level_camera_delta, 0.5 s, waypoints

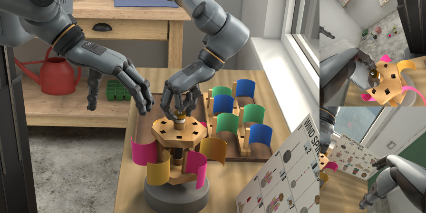R -69 433 832, 21 98 -7, 93 -22 -29, 96, tips 17 -13 122, 29 106 123, 6 107 125, -18 107 121. L 58 562 1038, -3 100 -1, 92 4 39, 25, tips 17 -24 123, 25 -67 125, 6 -66 124, -13 -42 57. Base. Camera 812, 1 47 88, 100 -2 0

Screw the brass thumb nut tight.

R500500500t500500500i500500500m500500500r500500500 L501501501502408500512t500505500i501494500m500493500r500502508 B500500500
